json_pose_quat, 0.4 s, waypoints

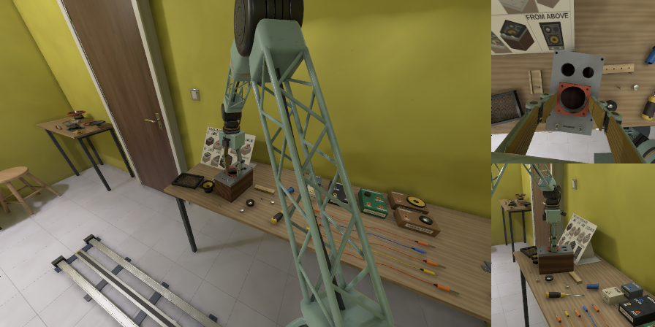R 836 -81 166, 0 1 -100, -87 -49 0, 81. Base. Head -24 32. Camera 62 174 722, 77 -34 -54, -40 -92 0
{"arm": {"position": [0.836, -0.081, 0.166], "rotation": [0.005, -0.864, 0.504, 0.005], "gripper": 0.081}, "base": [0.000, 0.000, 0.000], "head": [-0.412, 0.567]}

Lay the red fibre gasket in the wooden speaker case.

{"arm": {"position": [0.835, -0.081, 0.162], "rotation": [0.005, -0.862, 0.506, 0.005], "gripper": 0.079}}
